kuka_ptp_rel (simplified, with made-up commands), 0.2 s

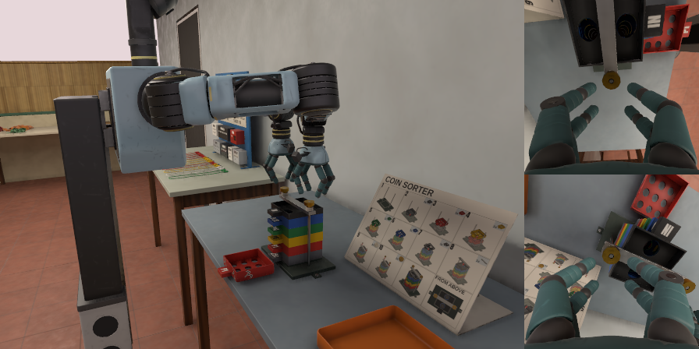R joints 96 25 -107 91 -85 75 130, 486 -74 250, 0 0 -100, -42 91 0, 41, tips 19 -29 131, 19 29 131, -19 27 131, -19 -27 131. L joints 90 32 -99 98 -92 81 -120, 470 97 250, 1 0 -100, -100 9 -1, 40, tips 19 28 131, 19 -28 132, -19 -27 131, -19 27 131. Torso joints 879. Base. Camera -63 -978 567, 38 89 -25, 92 -40 -2

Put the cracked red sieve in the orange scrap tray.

R: PTP_REL {A1 0.82, A2 -0.18, A3 -0.49, A4 0.06, A5 0.74, A6 -0.16, A7 0.02}
R: GRIP(40.1)
R: SET_thumb({thumb_x 0.2, thumb_y 0.9, thumb_z 0.2})
L: PTP_REL {A1 0.22, A2 0.17, A3 0.16, A4 0.33, A5 0.16, A6 0.25, A7 0.13}
SET_torso({t1 1.0})
